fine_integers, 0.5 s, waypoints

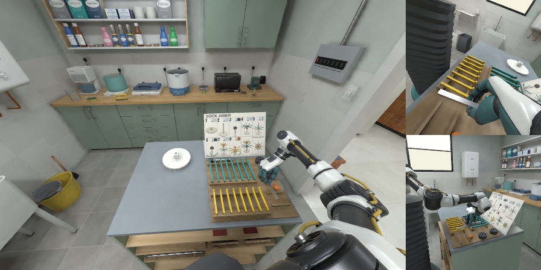R 296 -515 88, -29 11 -95, 34 94 1, 7, tips 15 35 124, 24 56 125, 6 57 125, -10 40 59, -21 40 53. Base. Camera 68 -45 692, 72 -34 -60, -43 -90 0
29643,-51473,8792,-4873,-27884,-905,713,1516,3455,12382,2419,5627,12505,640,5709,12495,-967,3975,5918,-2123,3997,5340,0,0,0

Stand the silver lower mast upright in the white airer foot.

40591,-45810,12210,-4838,-30585,-514,0,1708,4883,11882,2253,4881,12218,576,4958,12131,-969,4075,5691,-2114,4080,5198,23,4,-1
